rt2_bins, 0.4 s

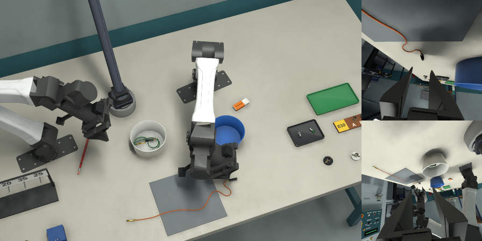R 172 -113 172, 37 60 -71, -86 50 -2, 50. L 413 183 56, 35 59 -73, -88 47 -4, 42. Camera 988 -284 1582, -46 24 -86, 46 89 1

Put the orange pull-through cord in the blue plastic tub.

0 128 128 128 128 128 128 86 134 146 97 134 137 126 112
